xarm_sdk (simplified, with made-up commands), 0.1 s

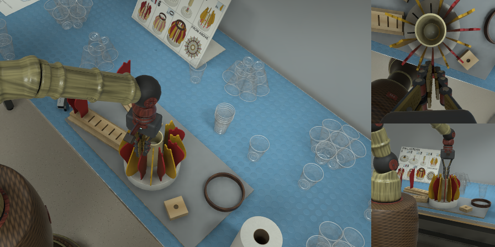R 534 -18 1068, -2 -1 -100, 66 -75 -1, 3. Base. Camera 293 -598 2096, 32 49 -81, 90 -44 9
arm.set_servo_cartesian([533.6, -18.0, 1067.6, -179.6, 1.2, 41.0])
arm.set_gripper_position(19)
base.move(0.0, 0.0, 0.0)

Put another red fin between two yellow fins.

arm.set_servo_cartesian([532.6, -18.0, 1062.2, -179.6, 1.2, 41.1])
arm.set_gripper_position(0)
base.move(-0.1, 0.0, 0.0)
